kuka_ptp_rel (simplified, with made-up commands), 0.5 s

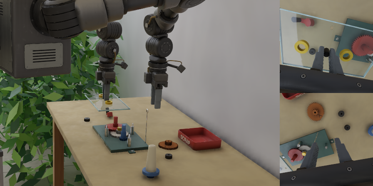R joints 107 16 -127 110 -55 5 21, 478 -151 183, 0 0 -100, -36 -93 0, 40. L joints 94 24 -120 107 -62 -5 -24, 474 194 117, 0 0 -100, -25 -97 0, 13. Torso joints 843. Base. Camera -437 -1348 627, 56 79 -26, 82 -56 5

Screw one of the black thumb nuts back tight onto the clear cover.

R: PTP_REL {A1 -8.44, A2 9.87, A3 2.15, A4 -4.01, A5 -3.54, A6 -5.80, A7 -37.67}
L: PTP_REL {A1 -1.03, A2 -12.06, A3 3.42, A4 -1.56, A5 -2.41, A6 0.62, A7 11.02}
L: GRIP(0.1)
